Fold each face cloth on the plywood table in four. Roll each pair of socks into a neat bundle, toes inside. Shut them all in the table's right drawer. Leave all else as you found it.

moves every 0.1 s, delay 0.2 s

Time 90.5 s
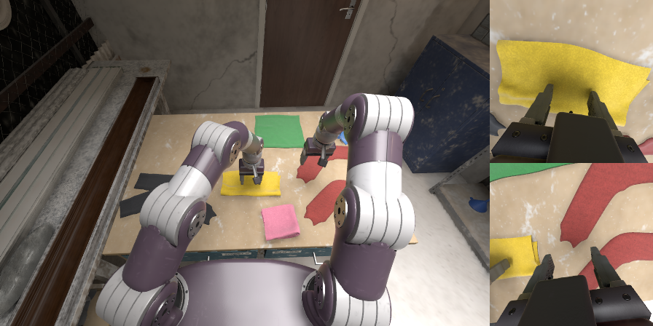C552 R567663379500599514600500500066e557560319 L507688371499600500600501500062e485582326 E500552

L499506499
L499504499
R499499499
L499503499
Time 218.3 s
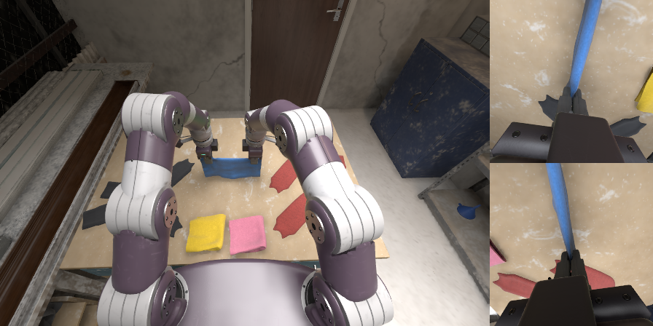C552 R510664381500599510500490599007e527567320 L465664382501599510500510401006e459561323 E500552

R500511488 L500511488
R501513487 L500512487
R501513487 L501513486
R501512486 L501513486
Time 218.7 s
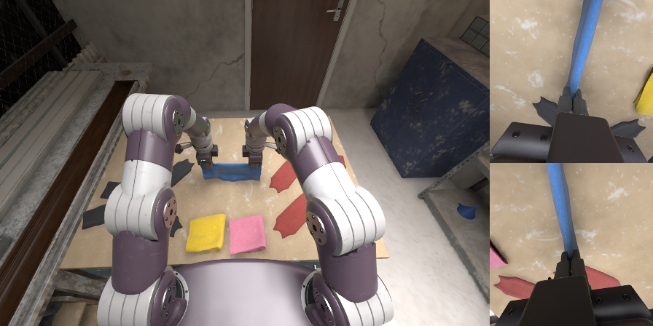C552 R510669378500599510500490599007e527567320 L465669378501599510500510401006e459562323 E500552

R500512486 L500512486
R500512486 L500511486
R500512486 L500512486
R501512486 L500512485
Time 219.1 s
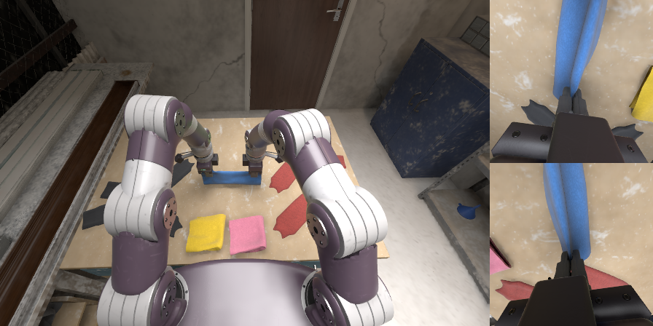C552 R510675372500599510500490599007e526568319 L465675372501599510500510401006e459562324 E500552

R501512485499500500500 L500511486
R500511486 L500511486499500501500
R500511486499500500500 L500511485
R501511485 L501511484499500500500
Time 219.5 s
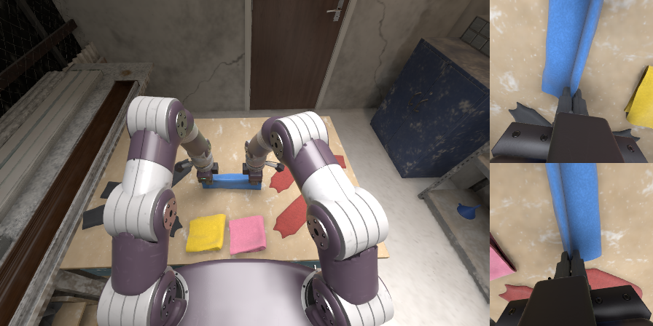C552 R510681366500600510500490600007e525569318 L465680366501600510500510400006e460563324 E500552

R501510484499500500500 L501510484
R500509483 L500510484499500500500
R500509484499500500500 L500509484
R501507487 L500507487499500500500
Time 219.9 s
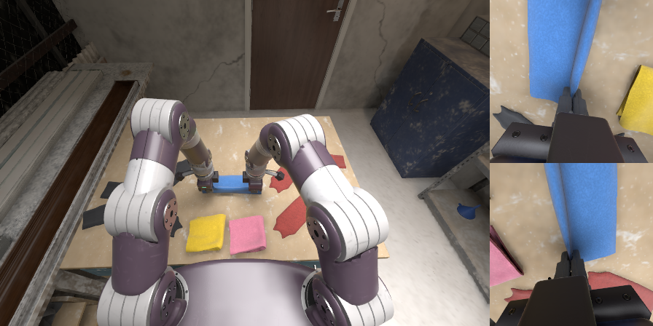C552 R510686360500600508500492600007e524570318 L465685360500600508500508400006e461565325 E500552

R501504491 L500504491
R501502494499500500500 L500502494499500500500
hold
hold
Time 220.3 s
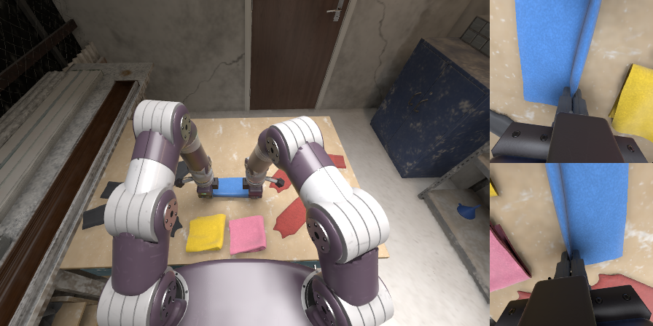C552 R510689355500600507500493600007e523571317 L465689355500600507500507400006e461566325 E500552

R500499499500500500540 L500499499500500500540
R500499499500500500540 L500499499500500500540
R500499499500500500540 L500499499500500500540
R500500500500500500519 L501499499500500500517
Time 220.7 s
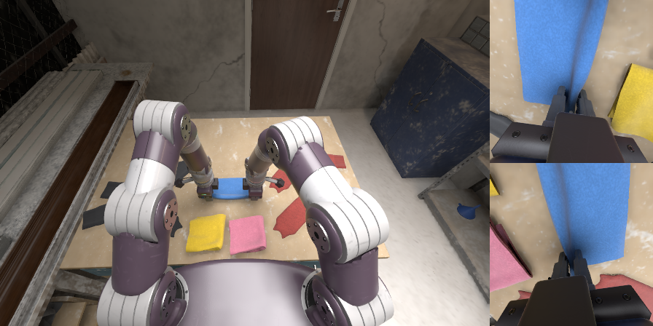C552 R510689355500600507500493600030e523571317 L465689355500600507500507400038e461567325 E500552

hold
R501499499
hold
hold
hold
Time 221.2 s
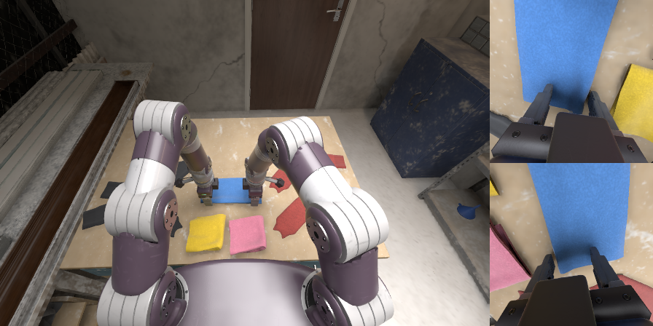C552 R510689355500600506500494600064e523571318 L465689355500600507500507400064e461567325 E500552

R500494498500500500503 L500494499500500500503
R500487497 L500488498
R500481497499500500496 L500483496499500500495
R500480497499501500500 L500480496499499500500
R499484498499506500500 L499481498499496500500
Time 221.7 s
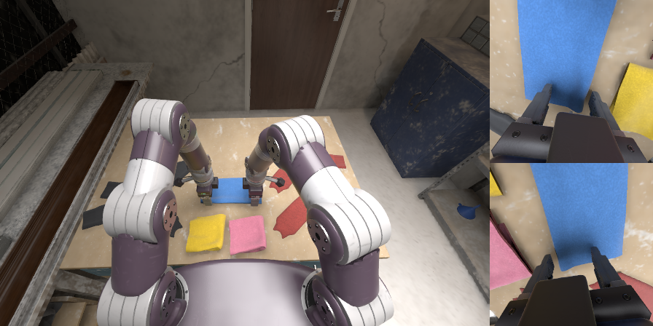C552 R510686355500600506500494600067e524569316 L465686355500600506500506400067e461565324 E500552

R498490499499511500500 L497483501499492500500
R496493502499514500500 L492485502498489500500
R494495503498516500500 L488487503498488500500
R492496503498517501500 L484488504498488500500
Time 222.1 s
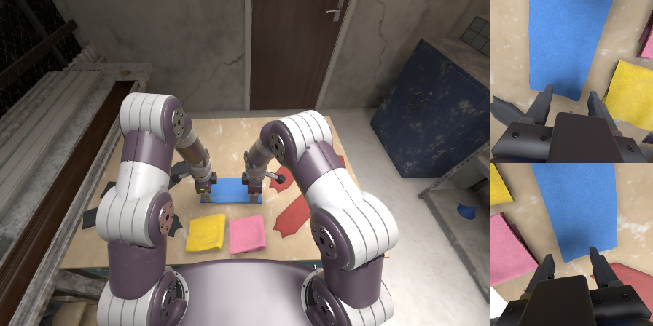C552 R509680354500600505509495599062e524565314 L464678355500600505506505400062e460559320 E500552

R490495504499517501500 L482488505499488500500
R489496503499517500500 L480489506499487500500
R489497504499516500500 L478490506499487500500
R489497505499516501500 L478491506499488500500
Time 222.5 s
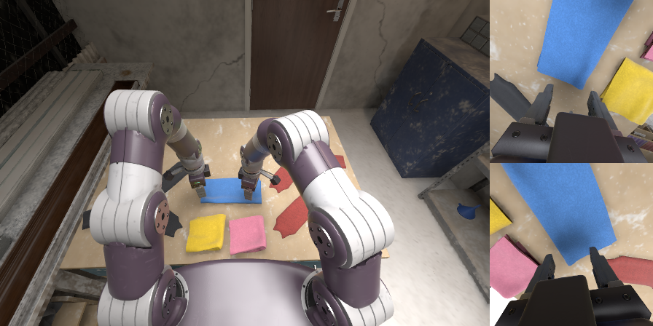C552 R506678356500600503534497594062e523565314 L457673357500600503524503403062e456556318 E500552

R489498504499516501500 L479492505499488500500
R490499503499517500500 L480492504499488500500
R491499503500517500500 L481492504499488500500
R492499503500516501500 L482492503500489500500
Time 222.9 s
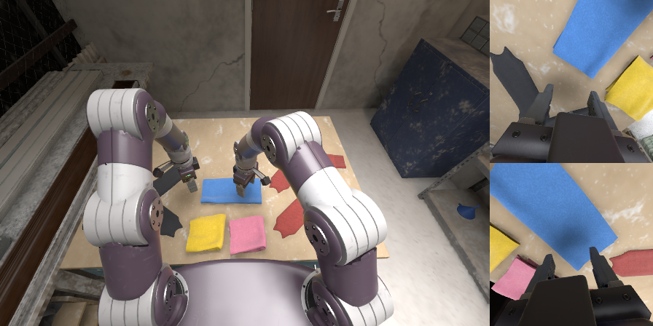C552 R501677358500600500556499583062e520567315 L448669359500600501542501409062e450555318 E500552

R492499503500516501500 L483493503502490500500
R492500502500517500500 L483493503502490500500
R492500502500517500500 L483493503502490500500
R492501502500517500500 L482493503502490500500
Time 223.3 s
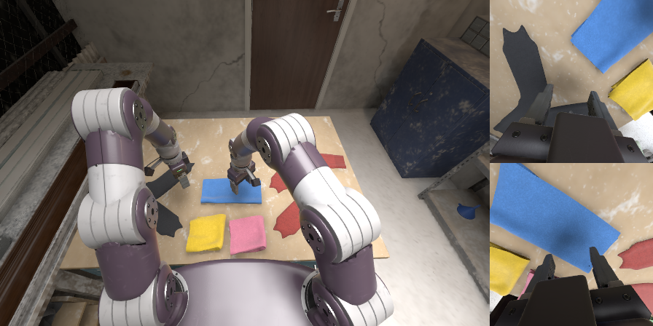C552 R497677360500600500575500566062e519569316 L440666361501600501557501418062e445555317 E500552

R492501503501516500500 L482493503502490500500
R493501502501516500500 L483493503501490500500
R493502502500516500500 L483494503501490500500
R493502502500517500500 L482495502502490500500
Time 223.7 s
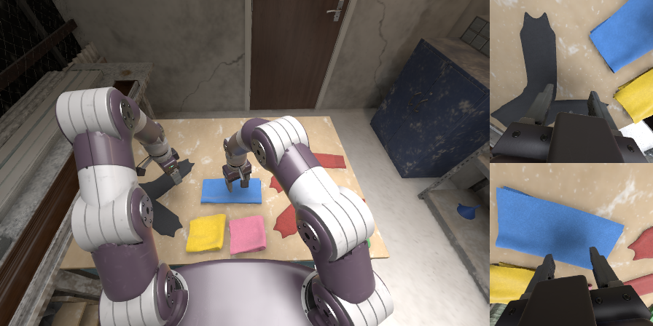C552 R493678361501600500590500545062e516571317 L432664363501600504569502428062e441554315 E500552

R493502502500517501500 L482495502502490500500
R492503502501516501500 L482495501502490500500
R493504501501516500500 L483496501501491500500
R495503501500513500500 L486497501501492500500
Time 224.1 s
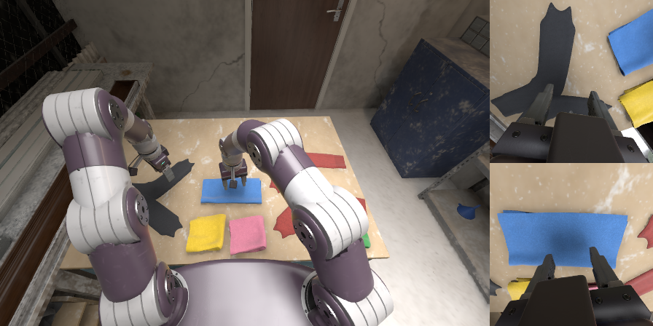C552 R490679363500600499598500520062e514573318 L423662365501600507579503439062e437554314 E500552

R496502501500509500500 L491497501501494500500
L496498500
hold
R501499499500500501500
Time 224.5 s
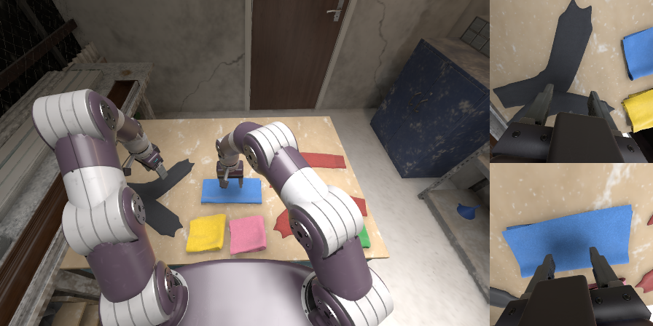C552 R487680364501600500600499501062e513576318 L417661366501600508586504449062e433554314 E500552

hold
hold
R501503498
R501507497
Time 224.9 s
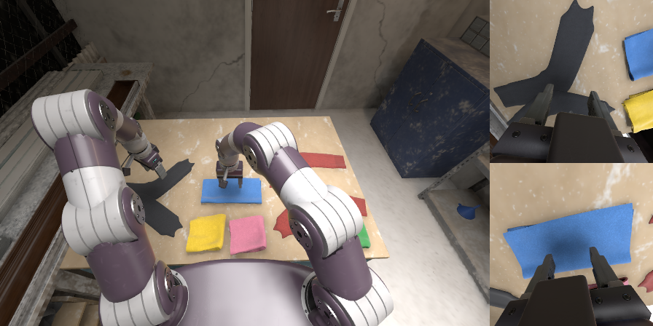C552 R487681364500600500600500500062e513576319 L417661366500600508586504450062e433554314 E500552

R500511497
R500513498
R501514498
R501513498
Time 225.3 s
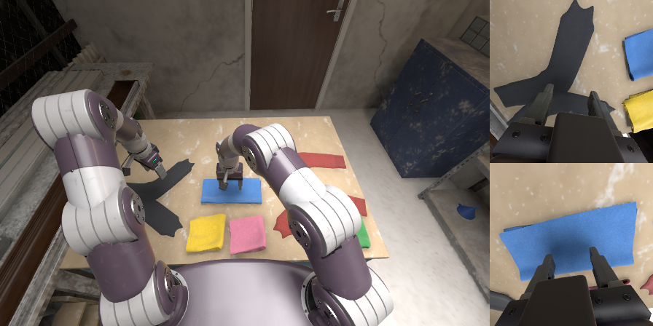C552 R487684363500600500600500500062e512578319 L417661366500600508586504450062e433554314 E500552

R501511499
R501509499
R501506500
R501504499
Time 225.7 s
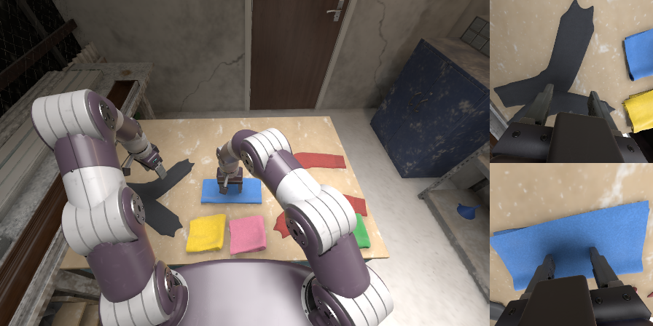C552 R487690363500600499600500500062e511582320 L417661366500600508586504450062e433554314 E500552

R501503499
hold
hold
R501503499500500500490
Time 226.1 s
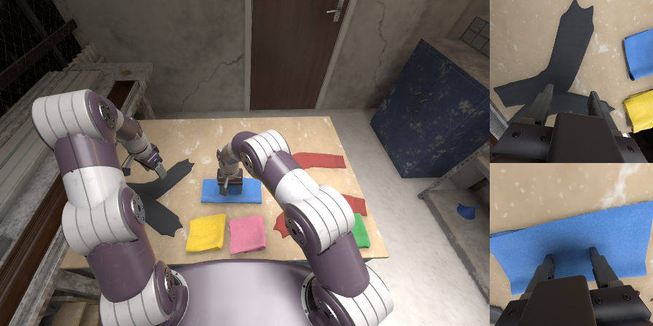C552 R486691363500600500600500500062e511583321 L417661366500600508586504450062e433554314 E500552

R501503499500500500490
R501503499500500500494
hold
R502502498500500500497
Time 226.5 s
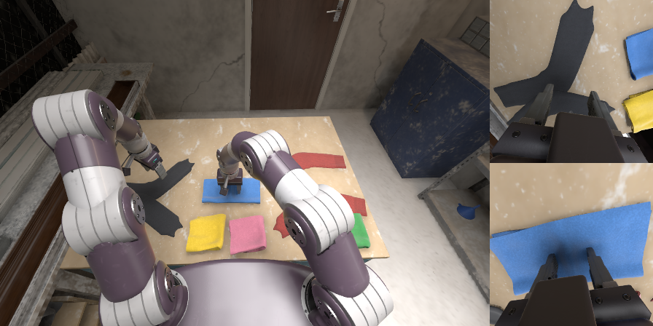C552 R486691363500600500600500500047e511583321 L417661366500600508586504450062e433555314 E500552

hold
hold
hold
R501503498500500500490
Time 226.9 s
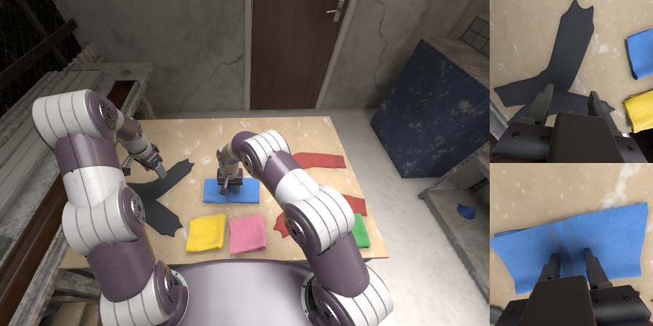C552 R486691363500600500600500500044e511583321 L417661366500600508586504450062e433555314 E500552

R501503498500500500490
R501502498500500500496
hold
hold
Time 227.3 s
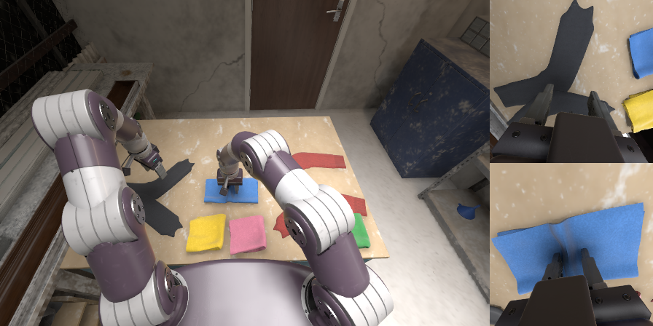C552 R486691363500600500600500500032e511583321 L417661366500600508586504450062e433554314 E500552

hold
R502503498499500500490
R502503498499500500490
R502503498500500500490
R502503498500500499490
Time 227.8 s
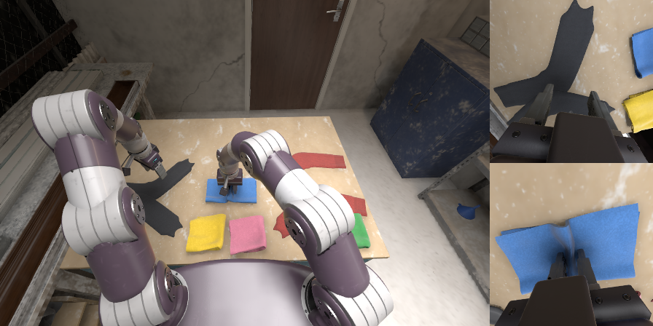C552 R486691363500600500600500500022e511583321 L417661366500600508586504450062e433554314 E500552

R502502498500500499492
R501503498499500500493
R502503498499500500495
R502502498500500500495
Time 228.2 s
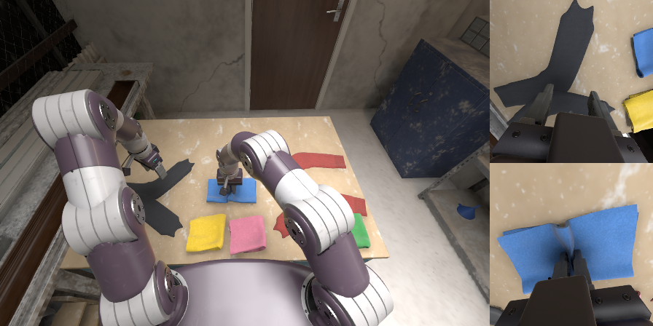C552 R486691363500600500600500500011e511583321 L417661366500600508586504450062e433554314 E500552

R502503498500500500495
hold
hold
R502497498
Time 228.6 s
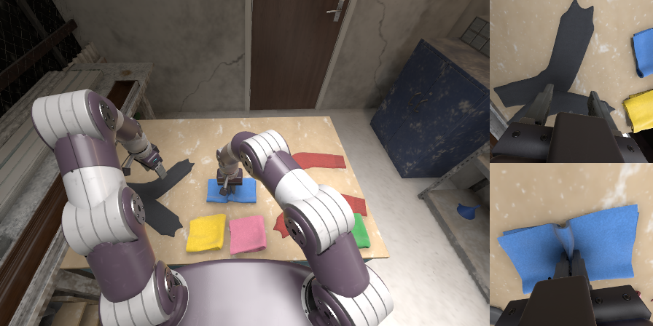C552 R486691363500600500600500500009e511583321 L417661366500600508586504450062e433554314 E500552

R502491498
R501484499
R501477499
R500474498500500501500
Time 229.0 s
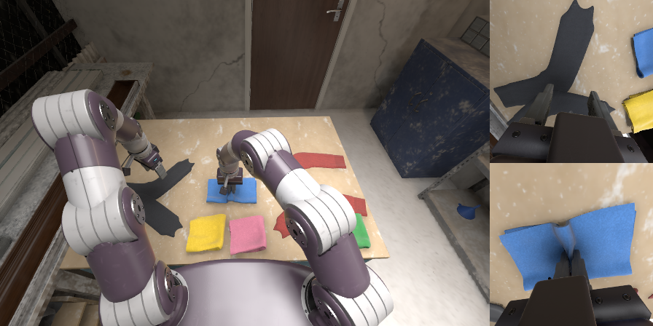C552 R487689363500600500600500499008e511582320 L417661366500600508586504450062e433554314 E500552

R499474499500500502500
R495473499500500504500
R491471498500500507500
R487471497499500508500
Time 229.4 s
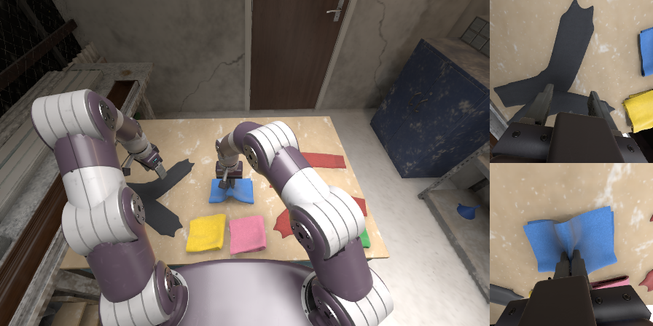C552 R486678363498600500600502499008e513575318 L417661366500600508586504450062e433554314 E500552

R484474497499500508500
R483480497500500508500
R483486497500500509500
R483491496500500511500
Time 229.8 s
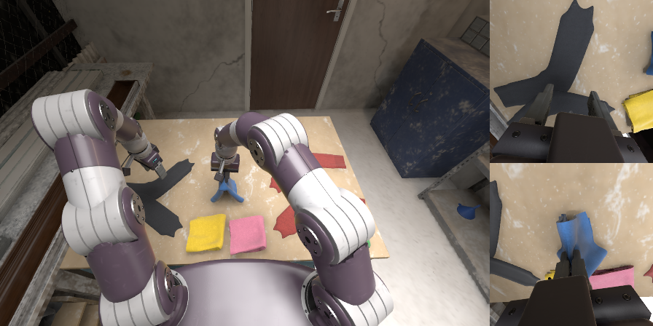C552 R479667362487599500599513499008e515567314 L417661366500600508586504450062e433554314 E500552

R482495496500500513500
R482497495500500514500
R482497495500500515500
R486497496500500515500
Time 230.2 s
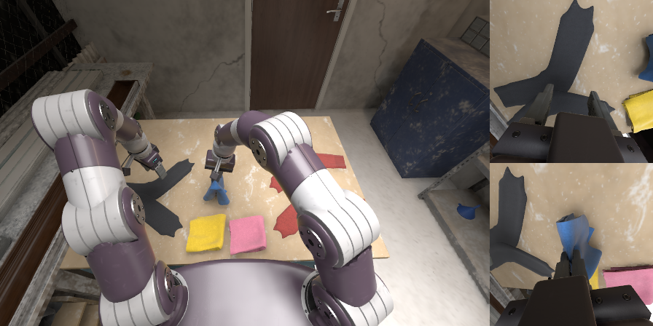C552 R471663361472596500596528499008e516565313 L417661366500600508586504450062e433554314 E500552

R492498496500500514500
R501503497500500511500
R510509497500500509500
R517512497500500509500
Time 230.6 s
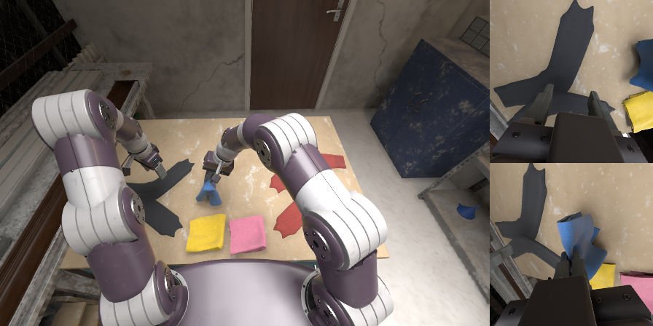C552 R466663359453588500588547500008e518566312 L417661366500600508586504450062e433554314 E500552

R520513497500500508500
R521509498500500505500
R520505499
R519502499
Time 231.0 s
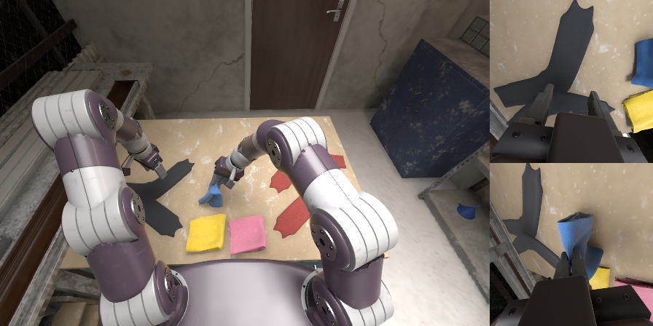C552 R473668358443582500582557500008e523569314 L417661366500600508586504450062e433554314 E500552

R519501498
R519503498
R518504499
R518506500
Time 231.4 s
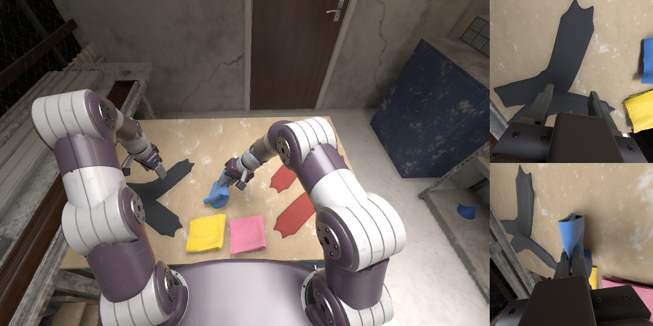C552 R481670358443582500582557500008e528569315 L417661366501600508586504450062e433554314 E500552

R517508499
R513507499
R509505499
R505503499
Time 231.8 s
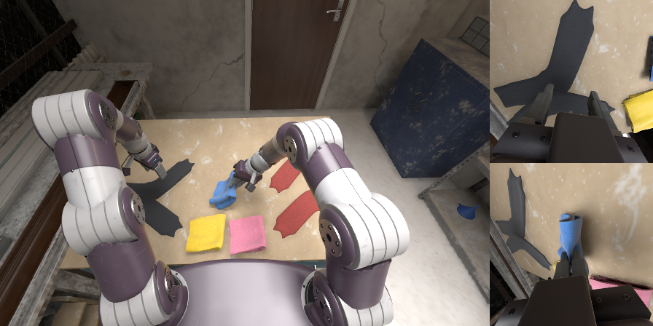C552 R488673358443582500582557500008e532570316 L417661366500600508586504450062e433554314 E500552

hold
hold
hold
hold
hold
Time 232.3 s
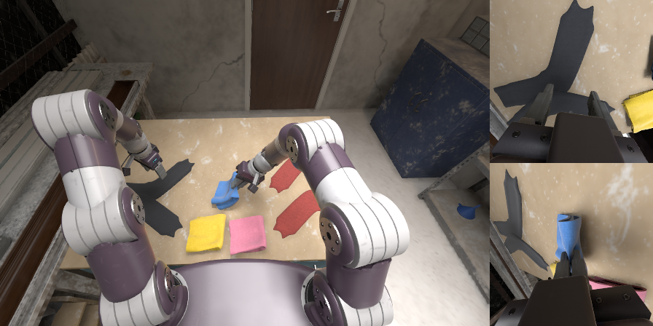C552 R490674358443582500582557500008e533571317 L417661366500600508586504450062e433554314 E500552

R504501499
R507503499
R511505500
R514507500500500500500
R514509500500500499500
R513509500
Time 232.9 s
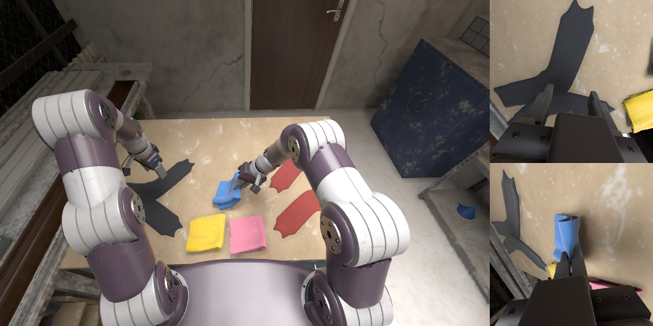C552 R493676358443582500582557500008e535572317 L417661366500600508586504450062e433554314 E500552

R512510500500500499500
R511511499500500498500
R511512500
R510512500500500498500
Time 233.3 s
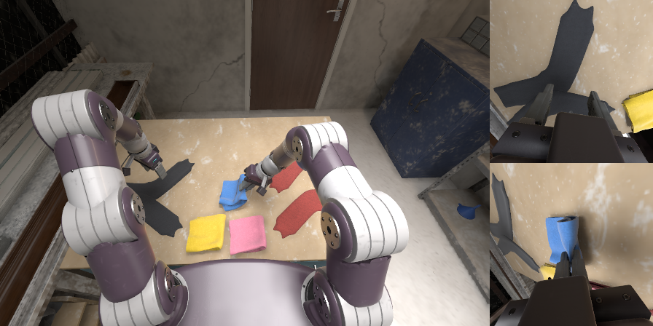C552 R498680359444583500583556500008e537575319 L417661366500600508586504450062e433554314 E500552

R508510499
R506507499
R503504499
R501501499501501499500
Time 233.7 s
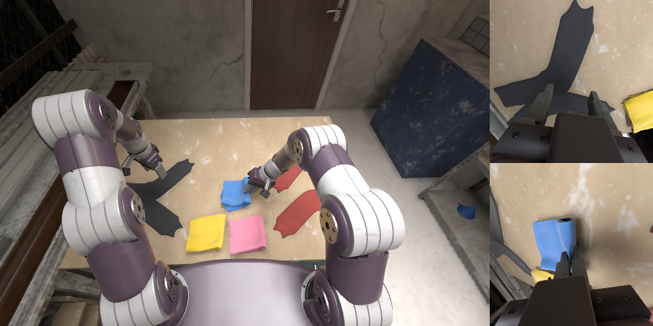C552 R502686359447584500584553500008e538578321 L417661366500600508586504450062e433554314 E500552

hold
R500498499500500500500
hold
hold
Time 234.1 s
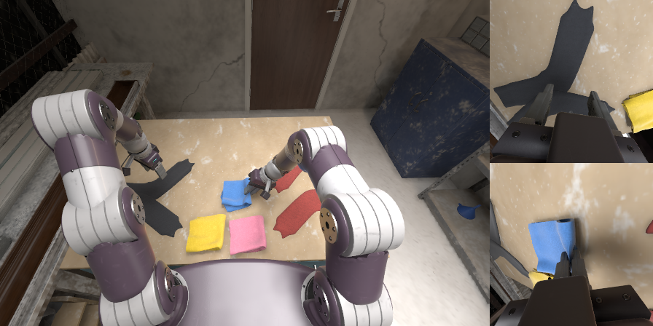C552 R503687359447585501585553499008e539579321 L417661366500600508586504450062e433554314 E500552

R499495499500500499500
R497490499500500498500
R494485499500500496500
R491482499500500495500
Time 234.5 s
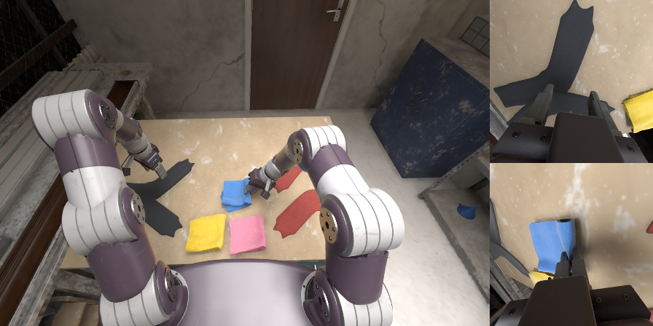C552 R502686359448585500585552499008e538578321 L417661366500600508586504450062e433554314 E500552

R490480499500500495500
R490480499500499495500
R489481499500499494500
R489481499500500492500
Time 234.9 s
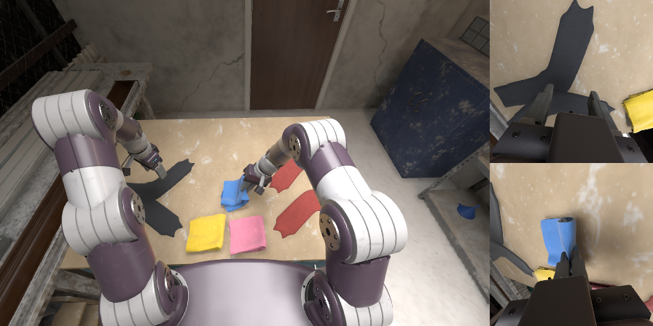C552 R499679359453588501588547499008e535571318 L417661366500600508586504450062e433554314 E500552

R489481499500500491500
R489482499500500492500
R488483499500500492500
R488483499500500491500
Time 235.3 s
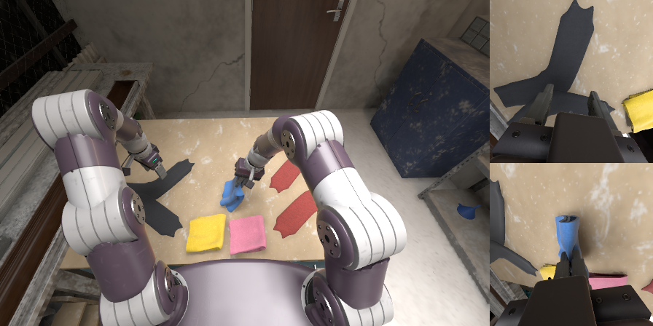C552 R494671359463593501593537500008e529565314 L417661366500600508586504450062e433554314 E500552

R488483499499500491500
R488483499500500492500
R490486499500500493500
R493490499500500495500
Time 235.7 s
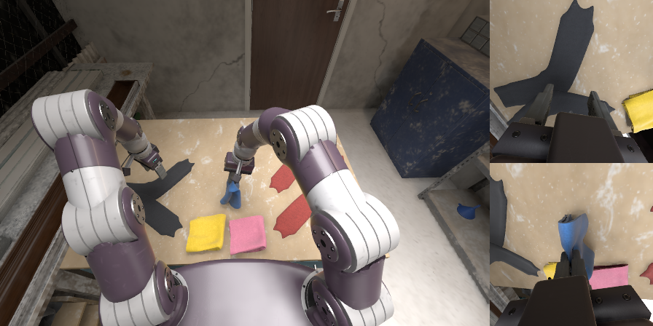C552 R488663359475597500597525499008e524561312 L417661366500600508586504450062e433554314 E500552

R497495499
hold
R501499499
hold
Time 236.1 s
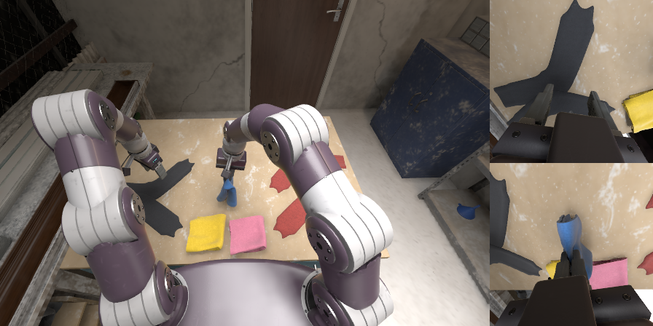C552 R484659359483598500598517499008e520559310 L417661366500600508586504450062e433554314 E500552

hold
R501499499500500499500
hold
hold
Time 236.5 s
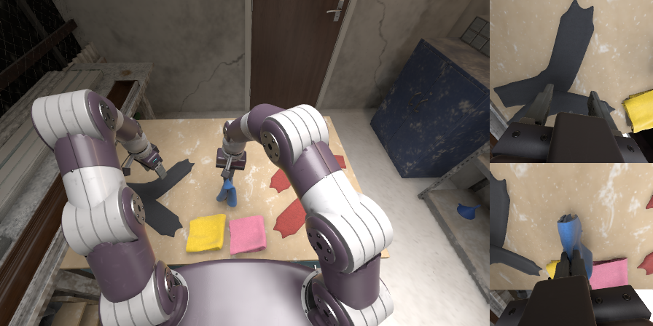C552 R484659359482598500598518499008e520559310 L417661366500600508586504450062e433554314 E500552

hold
hold
hold
hold
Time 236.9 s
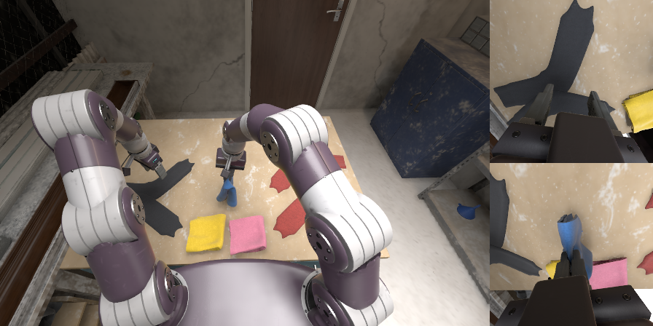C552 R484659359483599500599517499008e520560310 L417661366500600508586504450062e433554314 E500552

hold
hold
R511499498500500498500
R523500498500500495500
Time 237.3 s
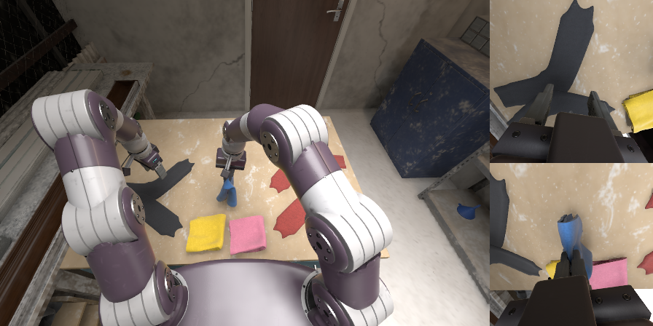C552 R484659359483599500599517499008e520560310 L417661366500600508586504450062e433554314 E500552

R533500498500500492500
R539501498500500489500
R536501499500500488500
R530502499500500488500
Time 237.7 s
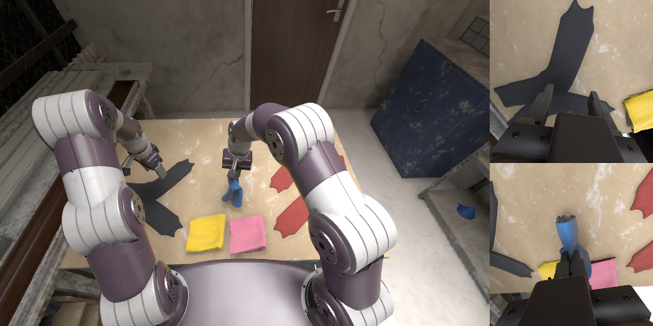C552 R493660359489599500599511499008e523558310 L417661366500600508586504450062e433554314 E500552

R521502499500500488500
R513504498500500488500
R505510499500499488500
R499515499501499489500
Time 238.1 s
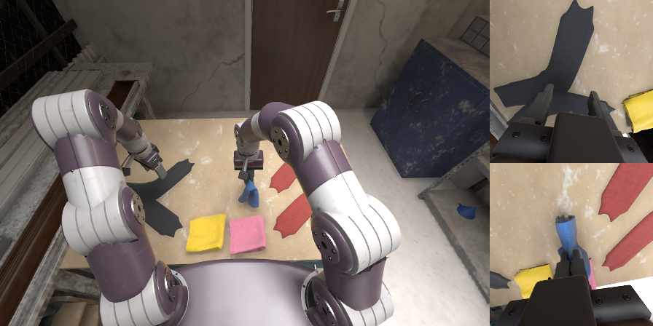C552 R505661359505600500600495499008e524558310 L417661366500600508586504450062e433554314 E500552

R494515499501500491500
R491512499500500493500
R488507499500500496500
R484504499
